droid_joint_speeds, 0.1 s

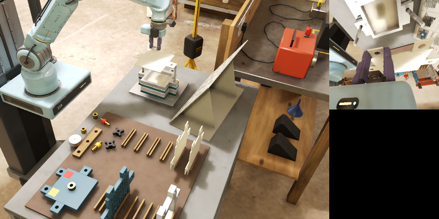R joints -11 31 29 88 -46 80 117, 534 246 242, 5 -11 -99, 100 -8 6, 27. Torso joints 541. Base. Camera 1027 -869 962, -28 69 -66, 91 40 4

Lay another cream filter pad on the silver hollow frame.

[-0.36, 0.15, -0.08, -0.16, -0.29, 0.46, -0.16, 1.00, 0.000, 0.000, 0.000, 0.00]
